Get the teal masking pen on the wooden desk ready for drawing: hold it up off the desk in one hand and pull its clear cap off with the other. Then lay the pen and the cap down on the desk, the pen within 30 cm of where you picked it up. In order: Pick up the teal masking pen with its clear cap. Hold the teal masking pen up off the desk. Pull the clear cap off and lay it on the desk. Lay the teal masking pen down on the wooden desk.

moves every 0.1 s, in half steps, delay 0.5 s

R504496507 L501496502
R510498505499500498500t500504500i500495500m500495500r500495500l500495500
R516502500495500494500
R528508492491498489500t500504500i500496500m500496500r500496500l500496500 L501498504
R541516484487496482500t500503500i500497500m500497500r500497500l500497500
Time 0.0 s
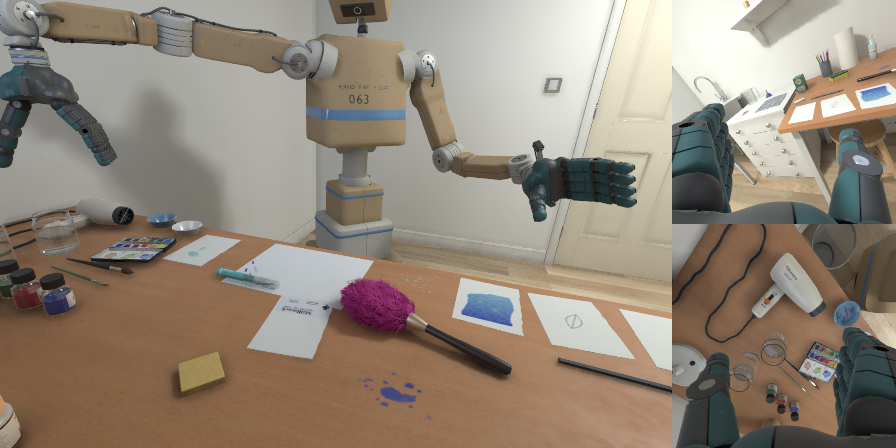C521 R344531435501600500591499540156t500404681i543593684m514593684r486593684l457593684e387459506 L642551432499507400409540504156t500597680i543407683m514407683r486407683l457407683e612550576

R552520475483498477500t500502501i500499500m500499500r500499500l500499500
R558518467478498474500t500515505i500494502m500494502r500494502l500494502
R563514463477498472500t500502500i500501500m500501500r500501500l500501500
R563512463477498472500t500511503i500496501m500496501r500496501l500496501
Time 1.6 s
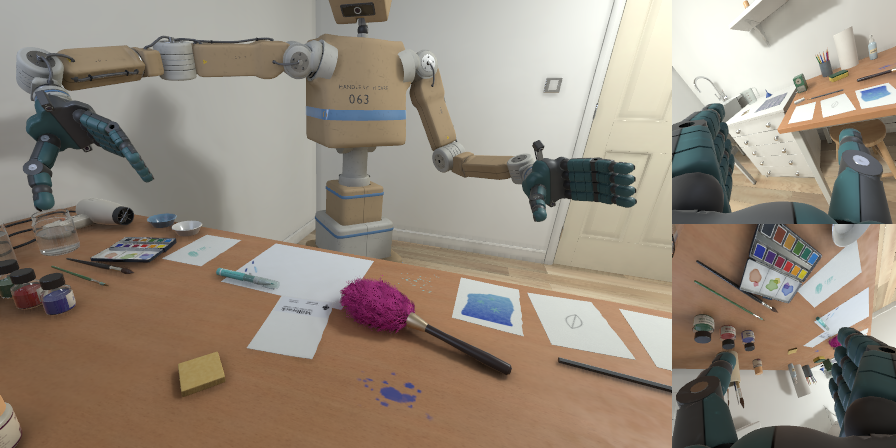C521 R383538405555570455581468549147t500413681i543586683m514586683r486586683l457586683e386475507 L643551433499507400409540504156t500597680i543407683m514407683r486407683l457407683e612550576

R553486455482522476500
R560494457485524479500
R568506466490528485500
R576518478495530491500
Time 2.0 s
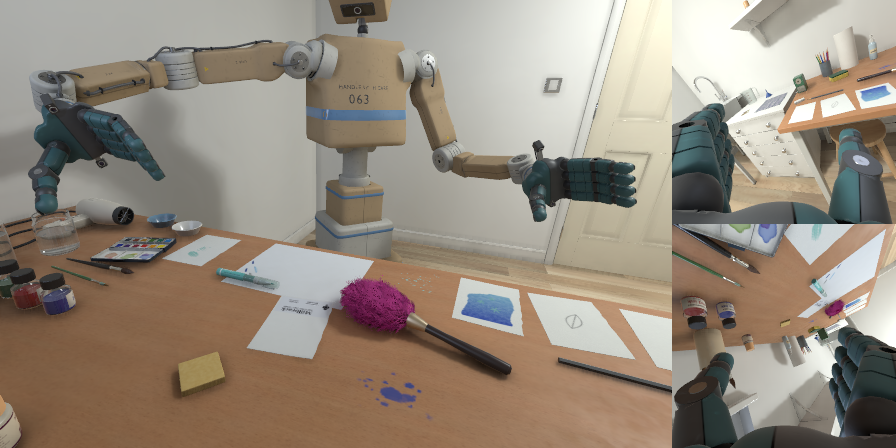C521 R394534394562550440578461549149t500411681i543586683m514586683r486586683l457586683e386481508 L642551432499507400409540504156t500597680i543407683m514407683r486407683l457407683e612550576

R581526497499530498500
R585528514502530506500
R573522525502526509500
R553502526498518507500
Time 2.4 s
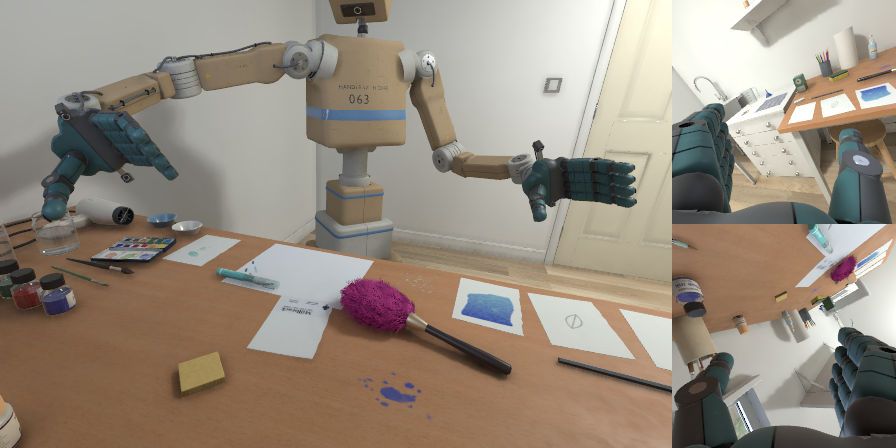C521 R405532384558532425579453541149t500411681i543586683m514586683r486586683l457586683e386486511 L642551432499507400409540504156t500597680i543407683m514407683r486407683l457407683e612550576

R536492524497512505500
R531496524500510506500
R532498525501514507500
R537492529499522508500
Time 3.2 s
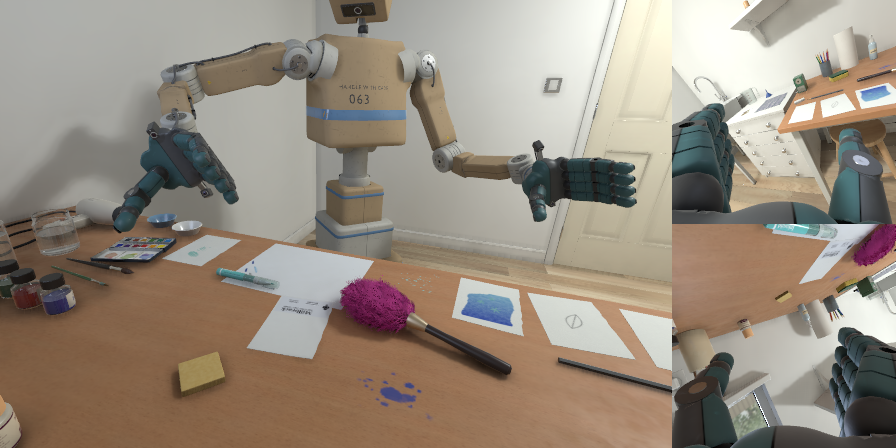C521 R431541385528533410590458512149t500411681i543586683m514586683r486586683l457586683e384490518 L642551433499507400409540504156t500597680i543407683m514407683r486407683l457407683e612550576

R521522506527528501500
R528530505530522498500
R537532503533516496500
R538532502536512496500
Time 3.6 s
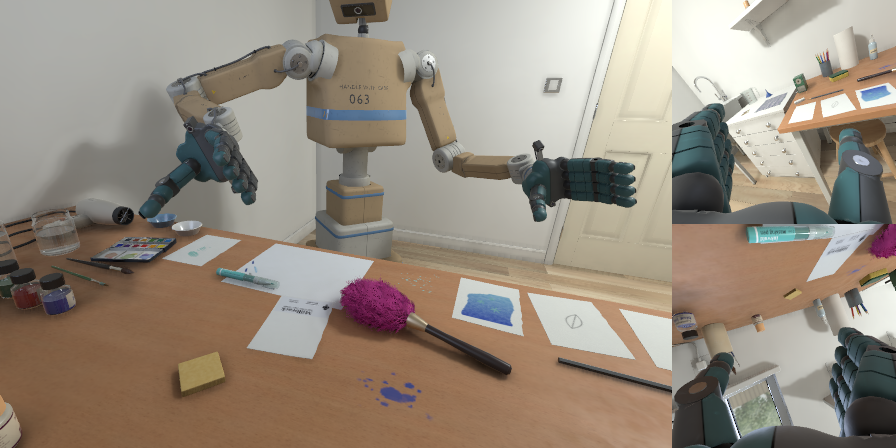C521 R438539391503536407593465490149t500411681i543586683m514586683r486586683l457586683e387499519 L643551433499507400409540503156t500597680i543407683m514407683r486407683l457407683e612550576

R538530499537510495500 L500496503
R537526500537510495500
R531518500533510496500
R524510501529508497500
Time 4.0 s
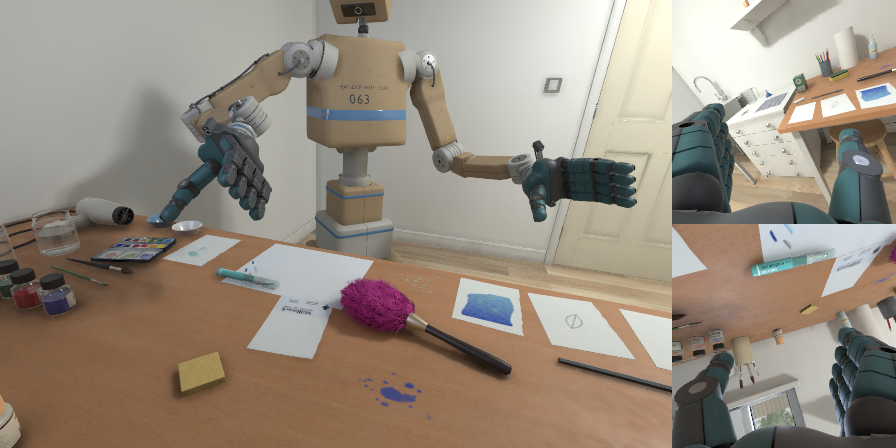C521 R443546392486554417589470466149t500411681i543586683m514586683r486586683l457586683e398516513 L642551432499507400409540503156t500597680i543407683m514407683r486407683l457407683e612550575

R515506503521508498500
R508500504514506498500
R504498505507504499500
hold
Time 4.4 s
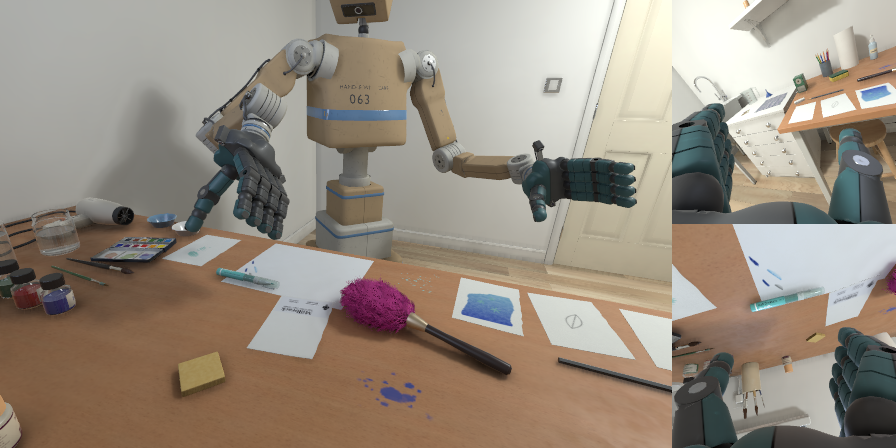C521 R451553392483575436585479452149t500411681i543586683m514586683r486586683l457586683e413525500 L642551432500507400409540503156t500597680i543407683m514407683r486407683l457407683e612550576

hold
hold
hold
hold
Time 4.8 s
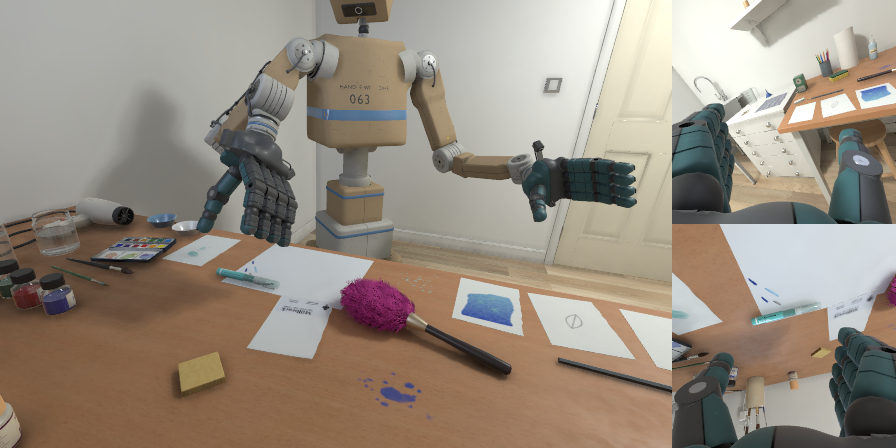C521 R454555392481584449583486446149t500411681i543586683m514586683r486586683l457586683e422526492 L642551432499507400409540503156t500597680i543407683m514407683r486407683l457407683e611550576

R498492504
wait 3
R503504497
R505516493
R507534486
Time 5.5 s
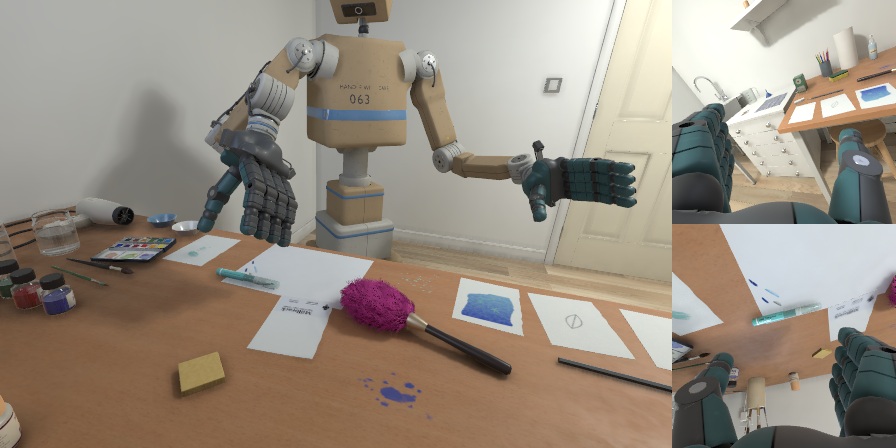C521 R454555392481584449582486445149t500411681i543586683m514586683r486586683l457586683e422526491 L642551432499507400409540504156t500597680i543407683m514407683r486407683l457407683e612550576

R509546482
R508550485
R508548491
R505540496498500501500
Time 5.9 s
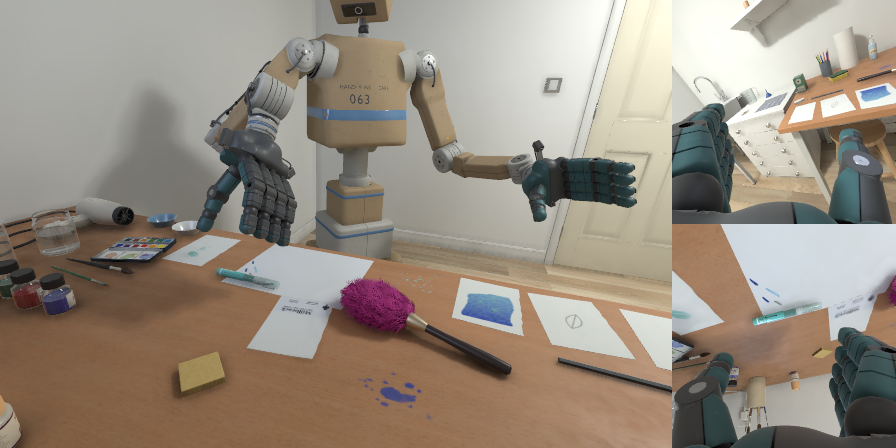C521 R454555392481584449582486445149t500411681i543586683m514586683r486586683l457586683e423526491 L642551432499507400409540504156t500597680i543407683m514407683r486407683l457407683e612550576

R501530502
R500516503500500500500
R501508504
R503500503500500500500
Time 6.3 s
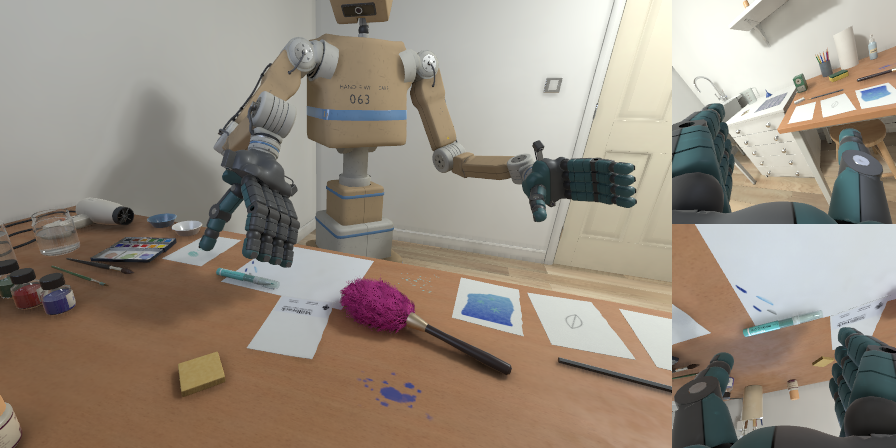C521 R455565388481584449582486445149t500411681i543586683m514586683r486586683l457586683e429531492 L642551432499507400409540504156t500597680i543407683m514407683r486407683l457407683e612550576

hold
hold
hold
R498498501
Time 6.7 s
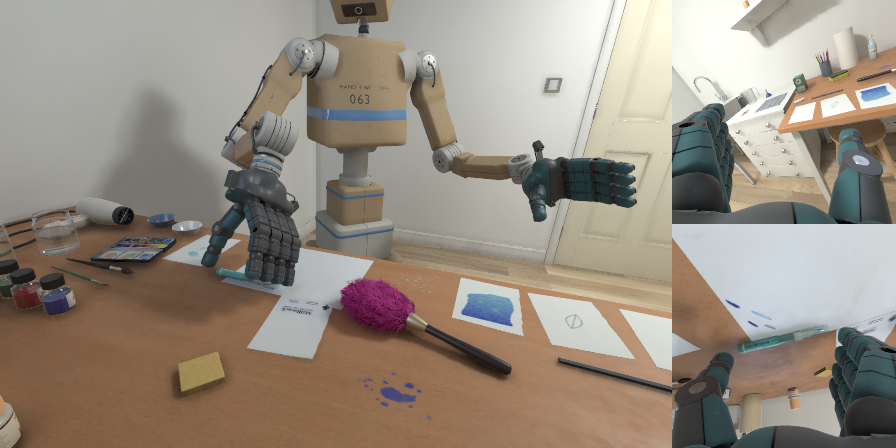C521 R456572387480584449582486445149t500411681i543586683m514586683r486586683l457586683e432534493 L642551432499507400409540504156t500597680i543407683m514407683r486407683l457407683e611550576

R500500500
R500502500
R501502502
R500500503
R500500503
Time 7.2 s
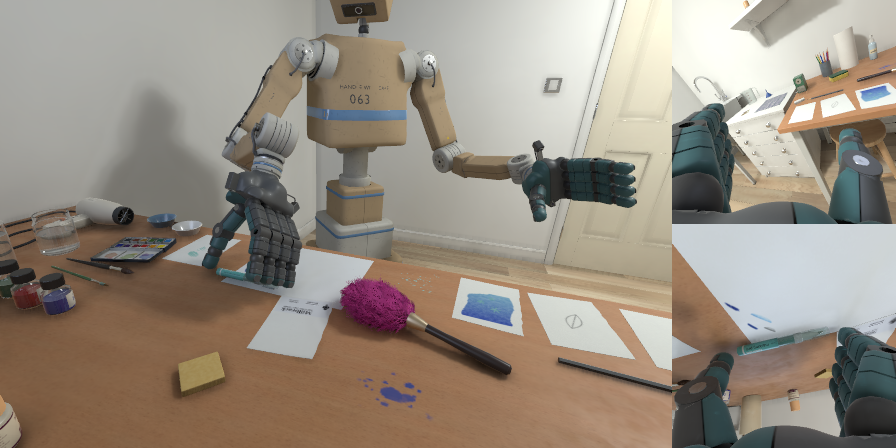C521 R456573387480584449582486445149t500411681i543586683m514586683r486586683l457586683e432534494 L642551432499507400409540504156t500597680i543407683m514407683r486407683l457407683e612550576

R500500503
R500502503
R500502503
R500496503
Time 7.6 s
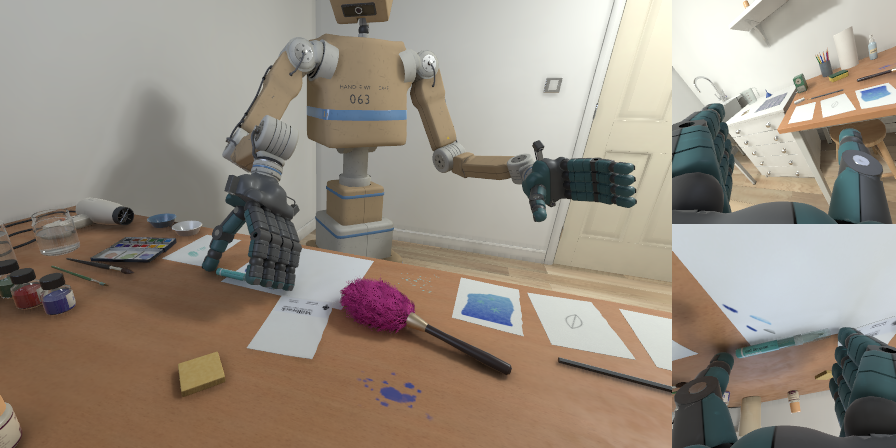C521 R456574387480584449582486445149t500411681i543586683m514586683r486586683l457586683e433535494 L642551432499507400409540504156t500597680i543407683m514407683r486407683l457407683e611550576

hold
hold
hold
hold
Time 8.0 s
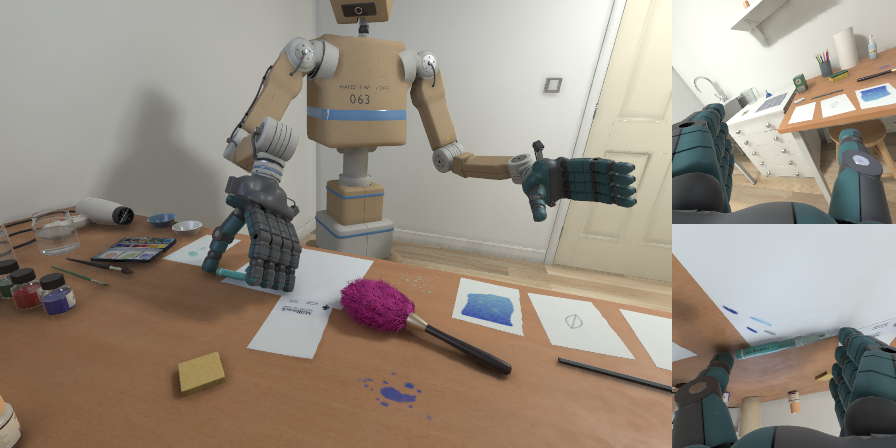C521 R456575387480584449582487445149t500411681i543586683m514586683r486586683l457586683e433535494 L642551432499507400409540504156t500597680i543407683m514407683r486407683l457407683e611550576

hold
Rt500503499i500496500m500496500r500496500l500496500
R498496501t500509499i500490500m500490500r500490500l500490500
Rt500512500i500488500m500488500r500488500l500488500
R500494503t500512500i500490500m500490500r500490500l500490500
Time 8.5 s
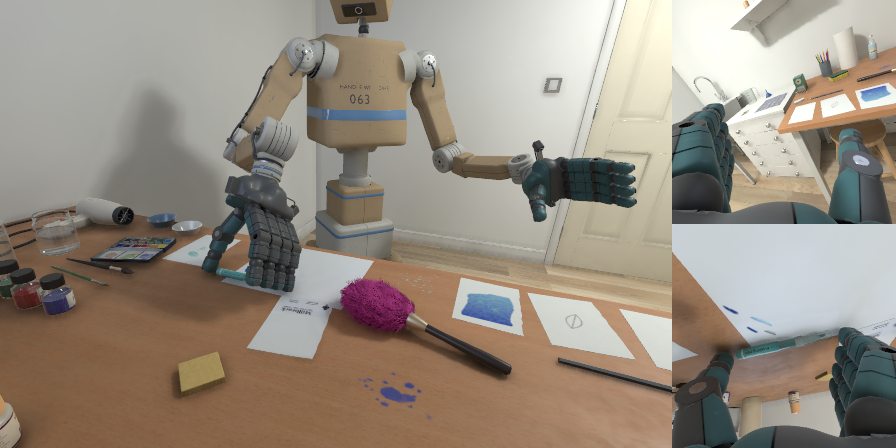C521 R456575387480584450582487445149t500411681i543586683m514586683r486586683l457586683e433535494 L642551432499507400409540504156t500597680i543407683m514407683r486407683l457407683e611550576

Rt500504501i500499500m500499500r500499500l500499500
Rt500505502i500499501m500499501r500499501l500499501
Rt500509502i500497501m500498501r500498501l500498501
Rt500509502
Rt500509501i500496500m500496500r500496500l500496500
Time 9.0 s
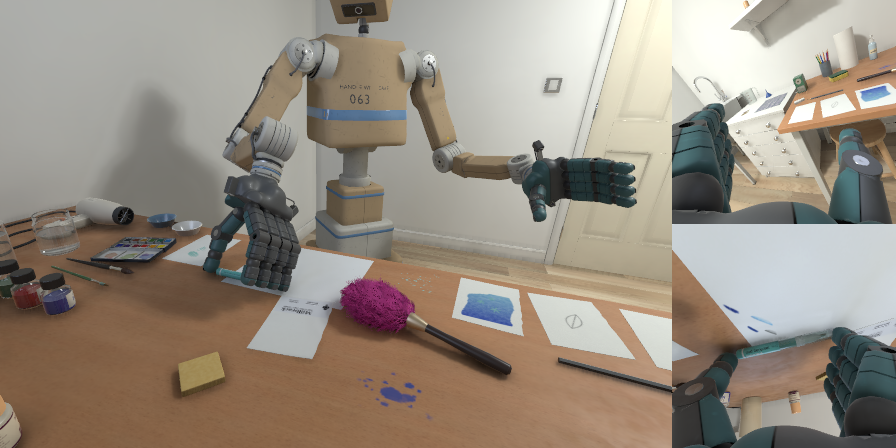C521 R456575387480584450582487445130t500419680i543575684m514575684r486575684l457575684e433535494 L642551432499507400409540504156t500597680i543407683m514407683r486407683l457407683e611550576

hold
Ri500495500
Ri500496501
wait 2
R500486503 L497496500500502500500t500495500i500505500m500505500r500505500l500505500
R500474503499502498500i500496501 L492498496t500489500i500511500m500511500r500511500l500511500
R504458502 L487500490503506500500t500488500i500512500m500512500r500512500l500512500
R508452504499504496500 L480502486503508500500t500490500i500511500m500511500r500511500l500511500
R512454505498512491500 L472500479504510499500t500490499i500511500m500511500r500511500l500511500
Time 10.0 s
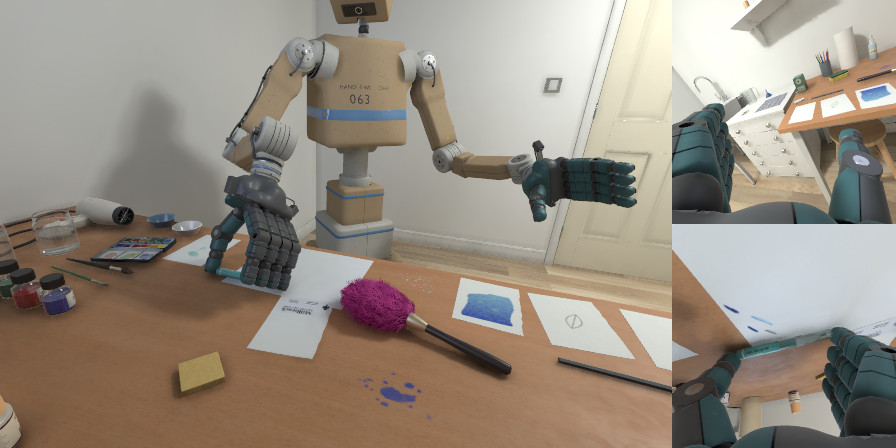C521 R456575387480584449582486445127t500422680i543574683m514574683r486574683l457574683e432535494 L642551432499507400409540504156t500597680i543407683m514407683r486407683l457407683e612550576

R518464509497518484500 L465504477504512499500t500490500i500511500m500511500r500511500l500511500
R525474508496522480500 L460502474504516499500t500490500i500511500m500511500r500511500l500511500
R529482510493526477500 L457502474504518499500t500490500i500511500m500511500r500511500l500511500
R532488510495528475500 L454500473506518498500t500490500i500511500m500511500r500511500l500511500
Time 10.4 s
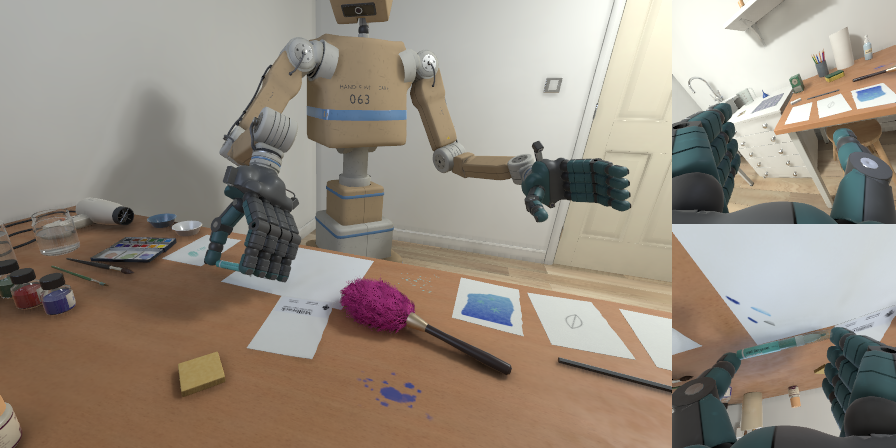C521 R456569387481584449582485444127t500422680i543574683m514574683r486574683l457574683e431533493 L640552431496509400409540507142t500586681i543418684m514418684r486418684l457418684e611550574

R530490511497528474500 L450500474504518499500t500490500i500511500m500511500r500511500l500511500
R530488511497526474500 L448498476504520499500t500490500i500511500m500511500r500511500l500511500
R530488511497526474500 L448498479504520499500t500490500i500511500m500511500r500511500l500511500
R530486511497528474500 L446494480504520499500t500490500i500511500m500511500r500511500l500511500
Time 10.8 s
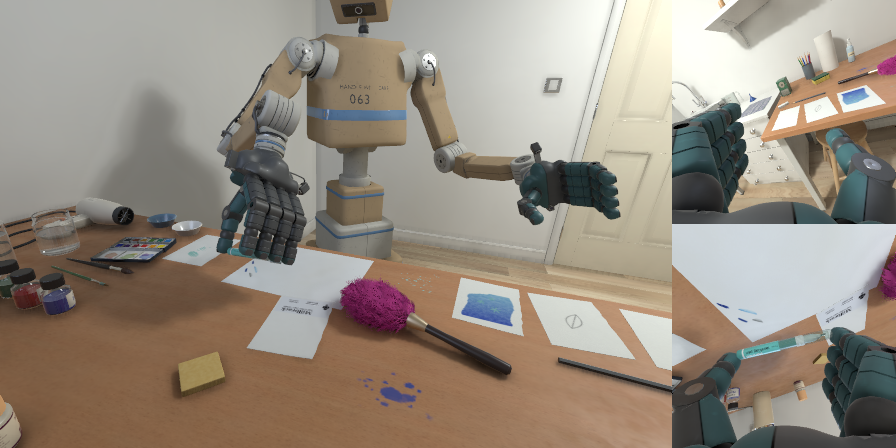C521 R460563388484585449570474434127t500422680i543574683m514574683r486574683l457574683e430531490 L632553425486512402410541517118t500576681i543431684m514431684r486431684l457431684e610549568

R532488513498528476500 L445494481504520499500t500490500i500512500m500512500r500512500l500512500
R532488513498528476500 L446492483503520497500t500490500i500511500m500511500r500511500l500511500
R532486513498528476500 L446490485502520499500t500489500i500505500m500505500r500505500l500505500
R529486512499528474500 L446490488503522500500t500489500i500504500m500504500r500504500l500504500
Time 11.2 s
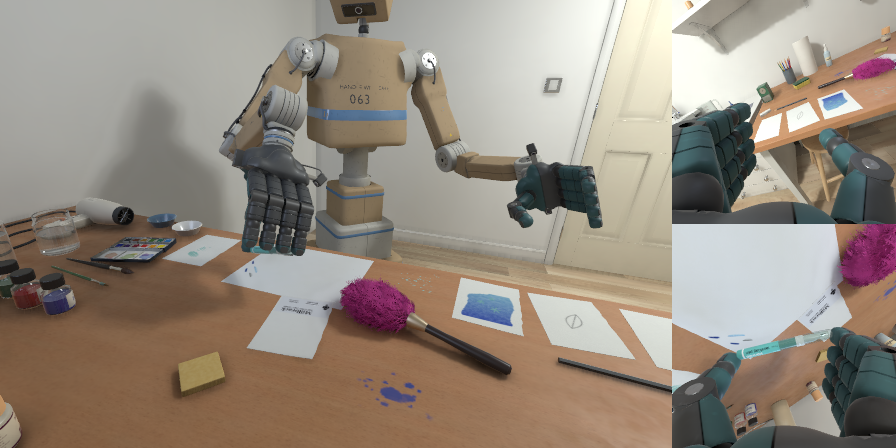C521 R467561390490586450548460422127t500422680i543574683m514574683r486574683l457574683e432532490 L621554418473515405414541531094t500565681i543445684m514445684r486445684l457445684e609546560

R529486512501528476500 L444490490503522497500t500489499
R530486514501528476500 L444486492502520499500t500493498i500505499m500505499r500505499l500505499
R530486514502528475500 L445486494502520499500t500498499i500501499m500501499r500501499l500501499
R529486515502528475500 L446486495502522499500t500496499i500501499m500501499r500501499l500501499
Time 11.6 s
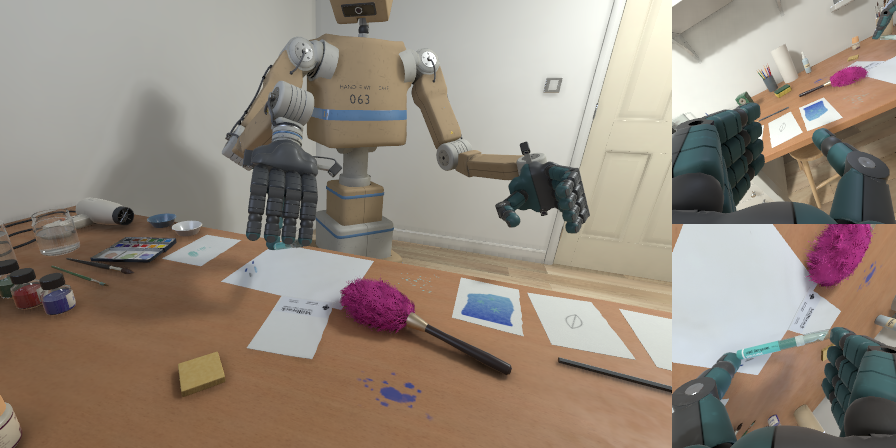C521 R474559392495586450522452415127t500422680i543574683m514574683r486574683l457574683e434532490 L609554414459518410420541544071t500555681i543458684m514458684r486458684l457458684e608544553

R530486514502528475500 L445484497500522497500t500498500i500499500m500499500r500499500l500499500
R529486515502528475500 L445484500499522498500
R529484515503530476500 L444482502500522500500
R529486515503530476500 L449480504500520500500
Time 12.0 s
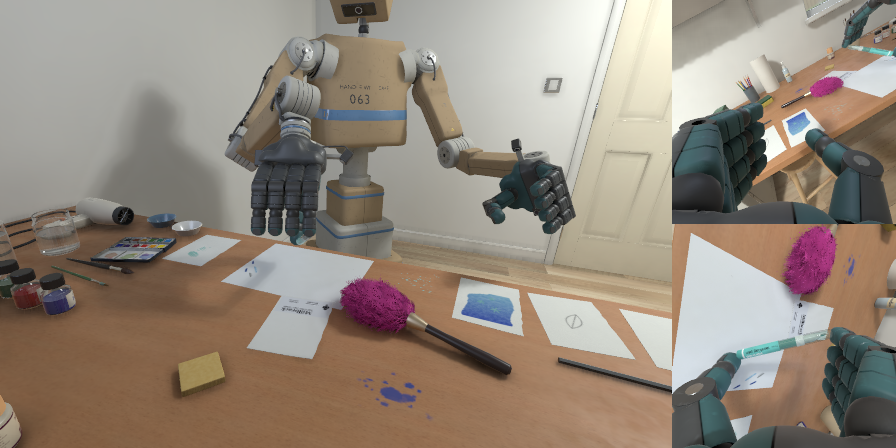C521 R480557395500587451494451413127t500422680i543574683m514574683r486574683l457574683e436533489 L596552411446520418428541557057t500545680i543462684m514462684r486462684l457462684e606540545

R530484517503528476500 L448480507499520498500
R528484518503528476500 L450482509499522498500
R527484516505528475500 L450480509499522498500
R527484516506528476500 L451478510499522498500
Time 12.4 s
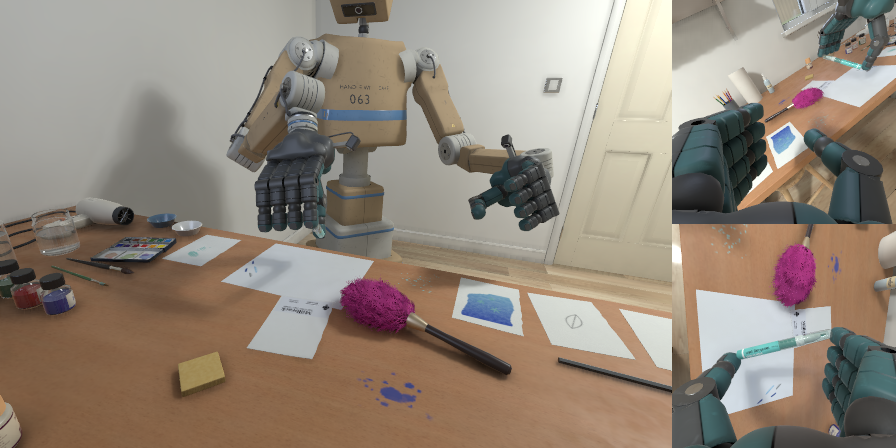C521 R486555398506588452466457416127t500422680i543574683m514574683r486574683l457574683e437533489 L584550410434520428439542568056t500543680i543461683m514461683r486461683l457461683e604536538

R527484516506528476500 L451478513499522498500
R528484518506528476500 L452480514498520501500
R527484519508528478500 L453478516497520500500
R525482518508528478500 L455478517499520498500
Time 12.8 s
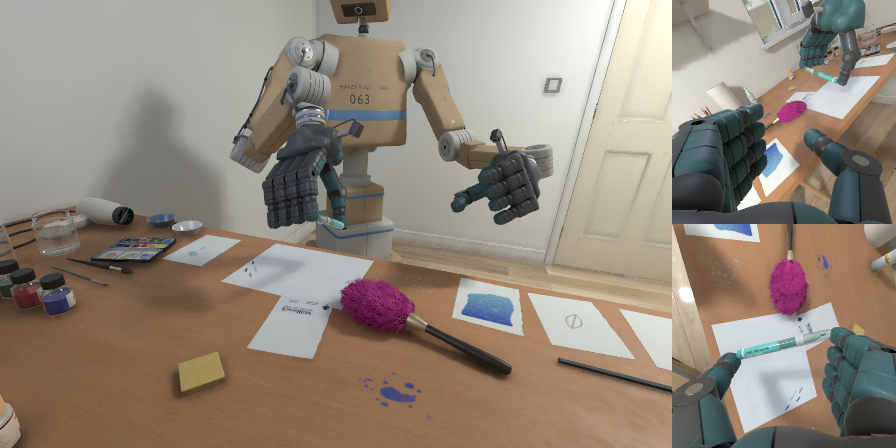C521 R492552401511588453441468426126t500422680i543574683m514574683r486574683l457574683e439534489 L572546410423521439451542576055t500543680i543461683m514461683r486461683l457461683e602533532

R525484518509528477500 L456478519497520500500
R527484519509528477500 L457482518498518501500
R527484519509530477500 L460482515498516501500
R527484519510530478500 L463486513499514498500
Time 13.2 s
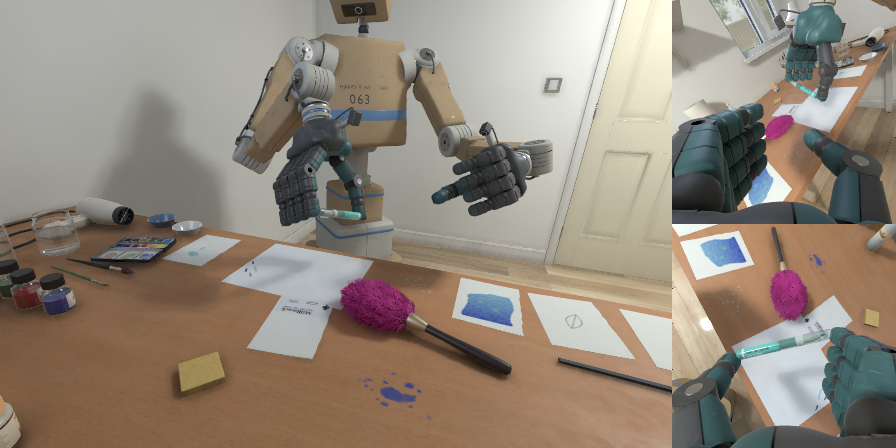C521 R498550404517588455422484440126t500422680i543574683m514574683r486574683l457574683e441535488 L561543412415520452463543582055t500543680i543461683m514461683r486461683l457461683e600528527

R524484519510528478500 L467490510499512498500
R524482519510528478500 L471492506
R522482520512526480500 L477494504498504501500
R521484519510524481500 L483496504
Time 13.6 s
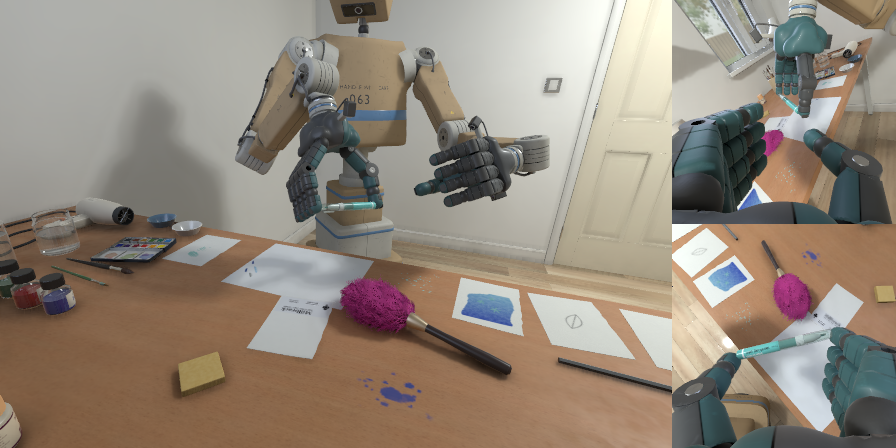C521 R504547408522587456409502458126t500422680i543574683m514574683r486574683l457574683e443535488 L551539415409520464475545586055t500543680i543461683m514461683r486461683l457461683e597524522

R519486516508520485500 L488496502500502500500
R513490512505512490500 L493496504
R506492508503506495500
L500496506
